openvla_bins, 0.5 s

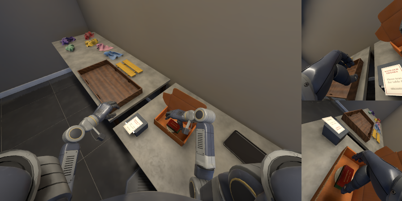R 150 148 659, 1 62 78, -74 -52 42, 96, tips 15 -12 123, 21 104 125, 4 106 125, -13 107 122, -28 104 102. L -213 66 613, 24 12 96, -37 93 -2, 30, tips 15 -24 125, 21 -69 125, 4 -69 125, -13 -70 122, -28 -72 109. Base. Head 0 52. Camera 1525, 0 -62 -78

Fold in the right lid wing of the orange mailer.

127 127 124 128 128 128 255 128 128 128 128 128 128 128 128 128 128 128 128 128 128 128 128 128 128 128 128 128 82 128 128 128 128 128 128 128 128 128 128 128 128 128 128 128 128 128 128 128 128
